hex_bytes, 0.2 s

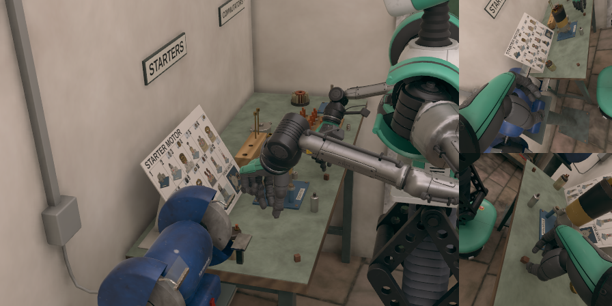R 265 905 1745, 0 100 0, -58 0 -81, 11, tips 15 28 125, 15 65 125, 6 44 74, -10 40 66, -22 39 60. L 50 613 1021, 0 100 1, 37 1 -93, 24, tips 15 -27 124, 23 -67 125, 6 -66 125, -10 -41 66, -21 -39 60. Base. Camera 956, -2 44 90, 100 5 0

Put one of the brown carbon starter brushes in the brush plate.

8058078A8800800800E24800800800800800800800800800800800800800800800800800800800800800BE8800800800800800800800800800800800800800800800800800800
